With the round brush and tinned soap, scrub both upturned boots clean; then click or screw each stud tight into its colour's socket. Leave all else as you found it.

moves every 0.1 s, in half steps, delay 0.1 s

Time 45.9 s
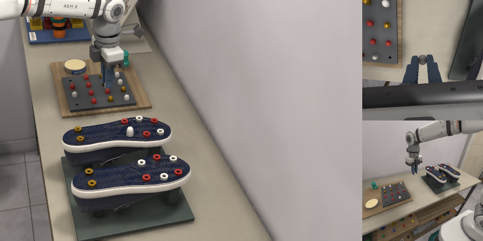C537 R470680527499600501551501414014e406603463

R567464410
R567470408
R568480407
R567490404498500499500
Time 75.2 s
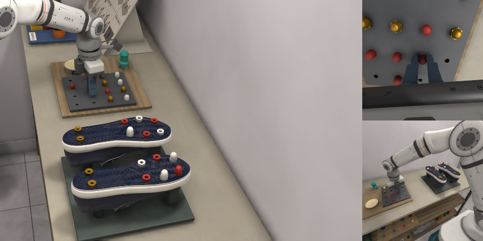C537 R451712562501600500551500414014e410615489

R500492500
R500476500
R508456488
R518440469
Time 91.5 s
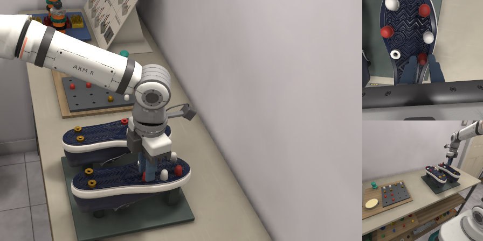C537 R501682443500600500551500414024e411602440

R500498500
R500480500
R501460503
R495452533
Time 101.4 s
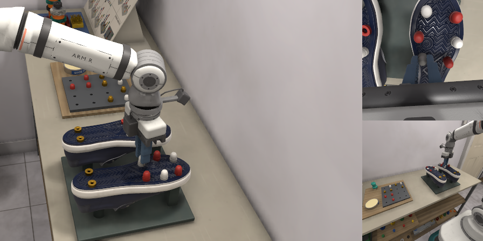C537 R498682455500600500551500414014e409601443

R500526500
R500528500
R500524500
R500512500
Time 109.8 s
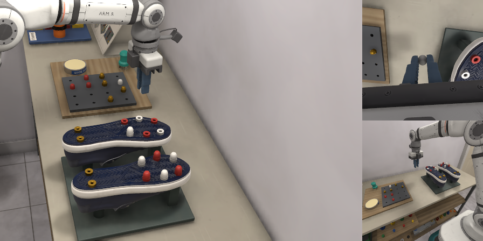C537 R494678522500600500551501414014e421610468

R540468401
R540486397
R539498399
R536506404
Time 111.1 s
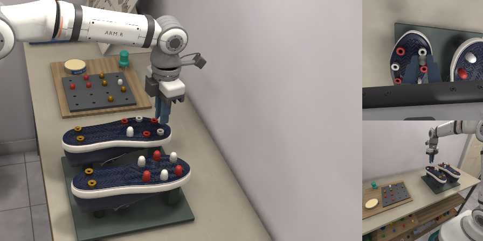C537 R507677487500600500551500414014e422607454

R500530500
R500522500
R500516500
R500514500
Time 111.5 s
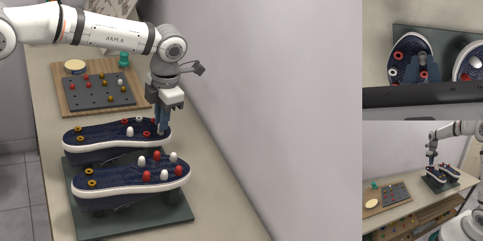C537 R507682487500600500551500414014e422607454

R498516499
R498520499
R500522500
R500526500
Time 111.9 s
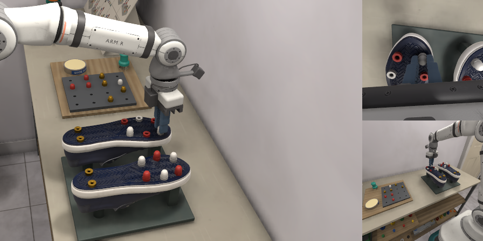C537 R507684487500600500551500414014e423607454

R500528500
R500524500
R500512500
R500498500
R500496500
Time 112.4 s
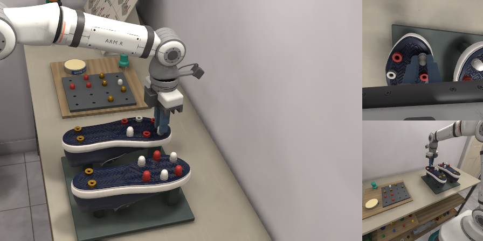C537 R507684487500600500551500414014e423607454

R500494500
hold
hold
R500500500
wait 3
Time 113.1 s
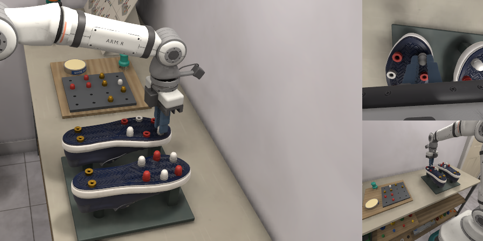C537 R507684487500600500551500414014e423607455

R500500500500500500514
hold
hold
hold
hold
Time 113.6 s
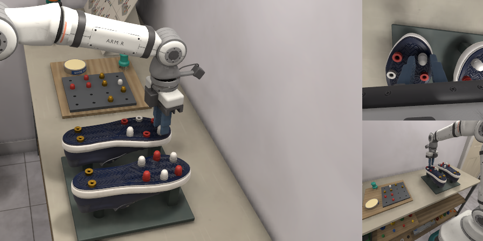C537 R508684487500600500551500414028e423607455

hold
R500492500
R500470500
R491454509
R473456536
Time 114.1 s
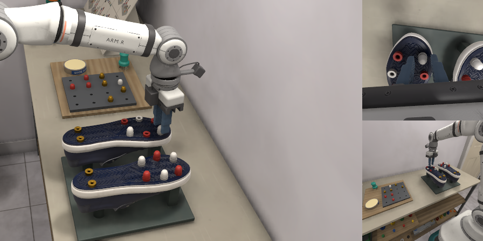C537 R508682487500600500551500414028e422607454

R455468565
R443484584
R437498587
R435510591
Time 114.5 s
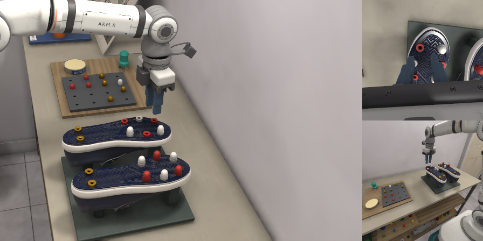C537 R500675498500600500551500414028e418606457

R437516592
R439524588
R440532586
R440538586
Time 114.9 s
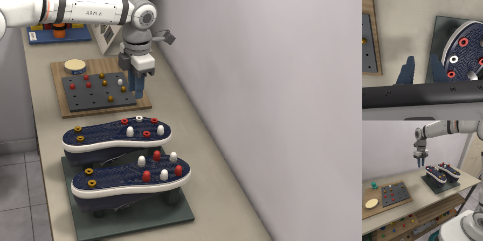C537 R487678516500600500551500414028e414605462

R440540586
R441540584
R441538584
R441538584
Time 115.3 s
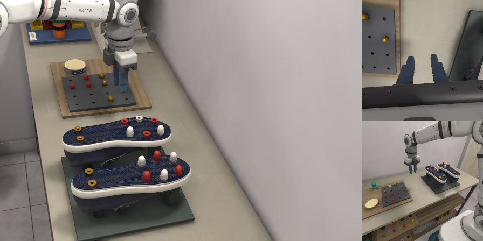C537 R475686534500600499551500414028e412607469

R441538584
R441540584
R441540584
R441540584
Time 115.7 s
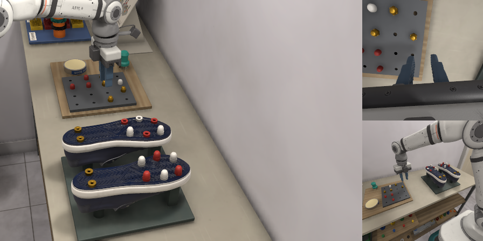C537 R463694551500600499551499414028e411610478

R441538583
R447536576
R456532563
R471528541
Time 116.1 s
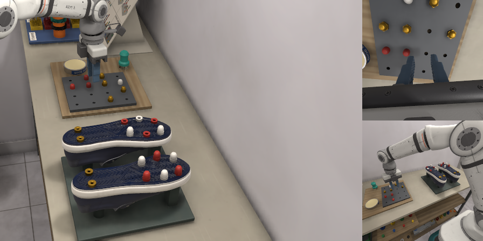C537 R452701567500600499551499414028e410616490

R485522522
hold
hold
hold
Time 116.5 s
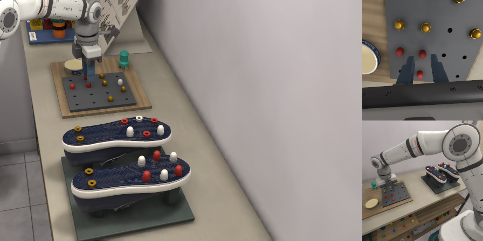C537 R448706573500600499551500414028e410618494

hold
R500516500
R500532500
R500536500
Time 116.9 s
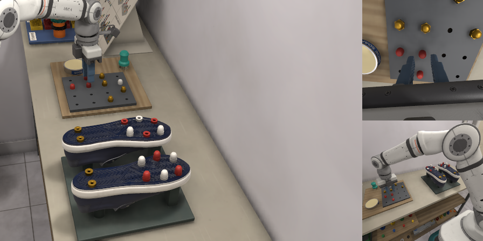C537 R448707573500600500551500414028e410618494

R500524500
R500512500
hold
hold
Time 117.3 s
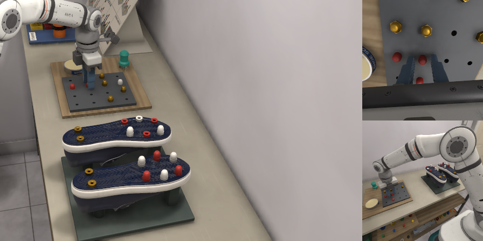C537 R448712573500600500551500414028e410620496

hold
R498498499501500498472
hold
hold
hold
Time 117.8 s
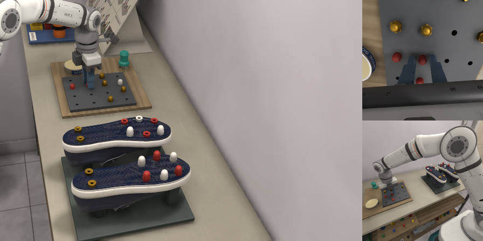C537 R447712573501600500551500414020e410619495

hold
hold
R500492500
R500476500
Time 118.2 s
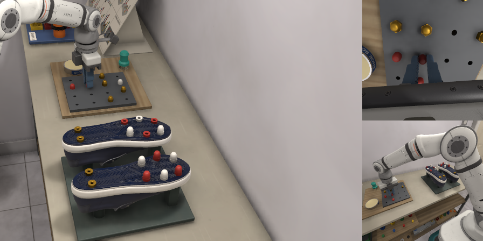C537 R447712573501600500551500414014e410619495

R510458489
R524442469
R541440444
R554446426
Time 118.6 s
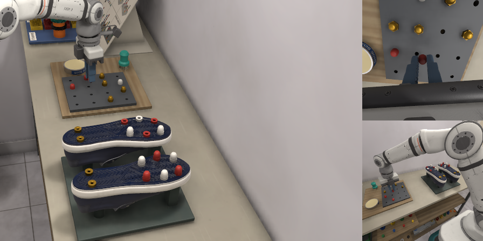C537 R451703569501600500551500414014e410617492

R561454416
R562458415
R562456415
R562456415
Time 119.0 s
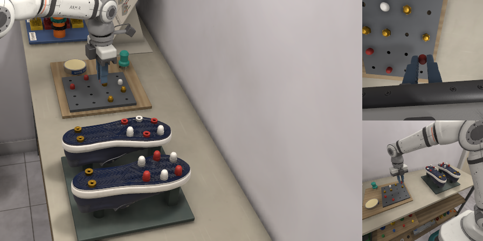C537 R462694553500600501551500414014e411611481

R564456416
R562456415
R562456415
R562456415
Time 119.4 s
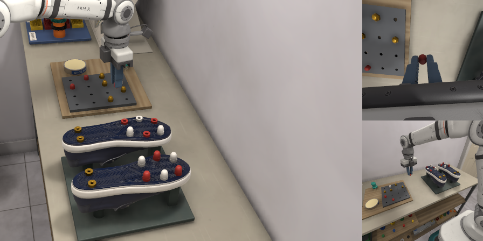C537 R475685536500600501551500414014e412607471

R563458417
R564458416
R565462414
R564470411
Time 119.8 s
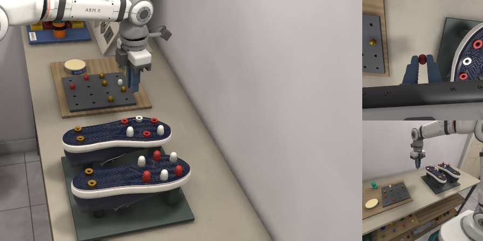C537 R488676518500600501552500414014e414606464

R562484415
R559498420497500501500
R547510436
R530518461
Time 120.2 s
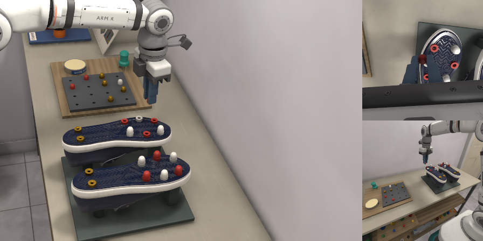C537 R500674502500600500552500414014e418606459

R512518481
hold
hold
hold
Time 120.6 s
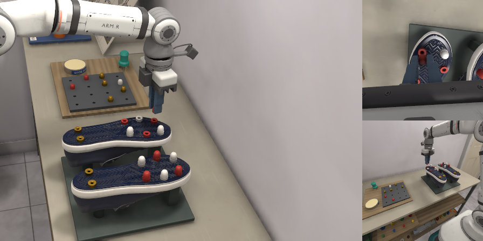C537 R503677498500600500552500414014e420607457

hold
R502514501
R502526501
R500528500
R498520499
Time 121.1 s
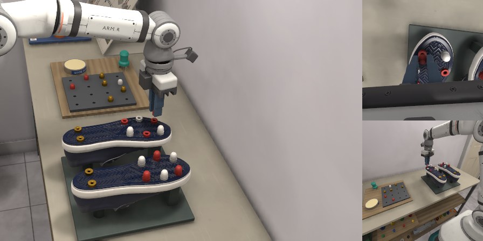C537 R503680498500600500552500414014e421607458

R498516499
R502516501
R500516500
R500522500
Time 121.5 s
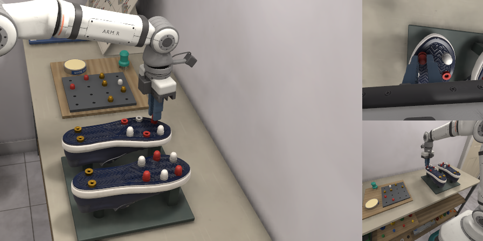C537 R503682498500600500552500414014e421607458

R500530500
R502528501
R502530501
R502528501
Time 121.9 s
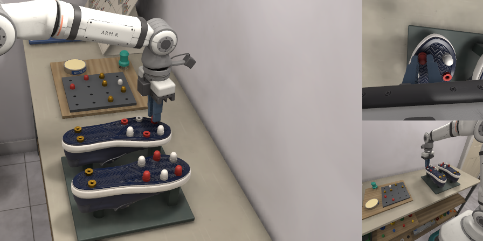C537 R503684498501600500552500414014e421607458

R502514501
R502500501
R502498501
hold
hold
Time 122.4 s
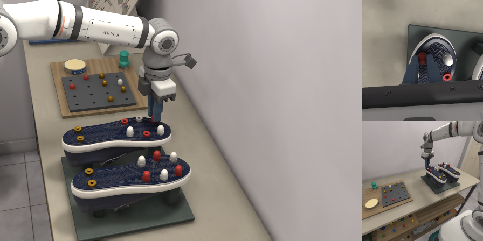C537 R503683498500600500552500414014e421607458

R502498501500500500514
hold
hold
hold
R500498500
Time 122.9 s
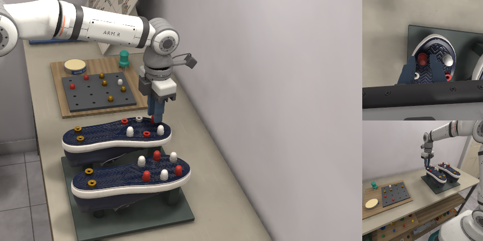C537 R503683498500600500552500414028e421607458

hold
R500488500
R500468500
R492456521
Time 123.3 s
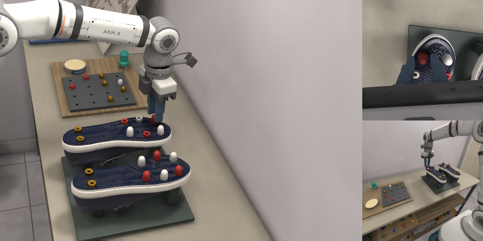C537 R503682498500600500552500414028e421607458

R480460555
R468482587
R460506603
R460524608
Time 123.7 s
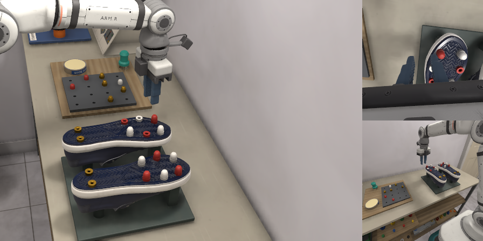C537 R499676510500600500552500414028e420607461

R460536608
R461542606
R460544603
R460544603503500499500
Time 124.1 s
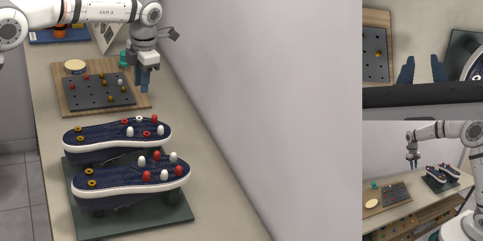C537 R491683532500600499552499414028e421611471

R462542604
R460542603
R460544603
R460544603
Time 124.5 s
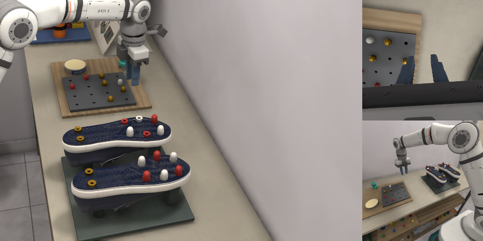C537 R483692553500600500552500414028e422616482

R461544606
R464542600
R466540592
R472534571
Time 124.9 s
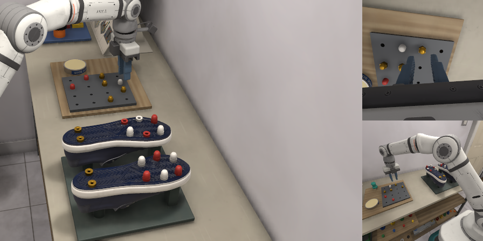C537 R475700573500600500552500414028e423626496

R482530545
R492520521
hold
R499502502
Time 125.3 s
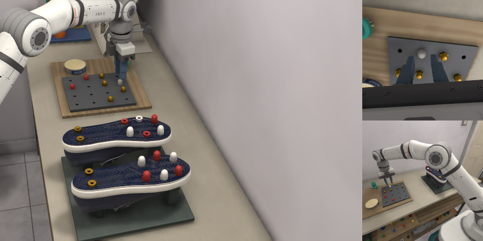C537 R472706582500600500551500414028e424633504

hold
hold
hold
R500516500
R500532500
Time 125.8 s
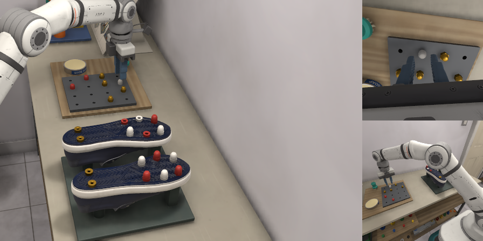C537 R472706582500600500552500414028e424633504

R500534500
R500524500
hold
R500504500
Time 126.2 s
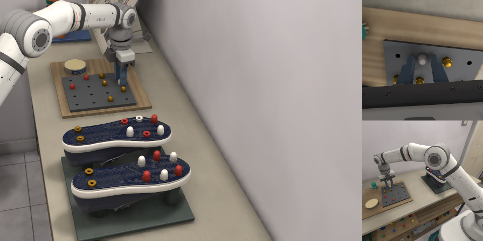C537 R472712582500600500552500414028e424634505

hold
hold
R500500500500500500472
hold
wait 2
